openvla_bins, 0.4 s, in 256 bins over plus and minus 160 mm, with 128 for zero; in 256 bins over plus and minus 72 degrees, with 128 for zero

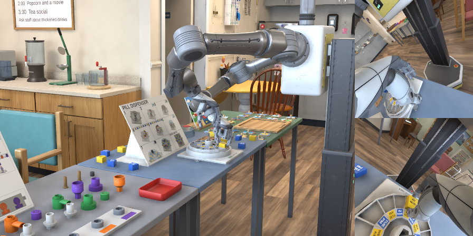R 220 120 2115, -1 98 19, 87 10 -49, 18, tips 15 26 134, 16 72 135, 7 49 68, -12 47 60. L 134 28 1902, -1 98 20, -93 7 -37, 53, tips 13 -16 134, 25 -86 136, 7 -86 136, -11 -86 131. Base. Camera 600, 0 -98 -20

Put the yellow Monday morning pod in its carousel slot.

128 128 128 128 128 127 49 128 123 129 127 133 129 128 128 128 128 128 128 128 128 128 128 128 128 132 128 128 128 128 128 128 128 128 128 128 128 128 128 128 128
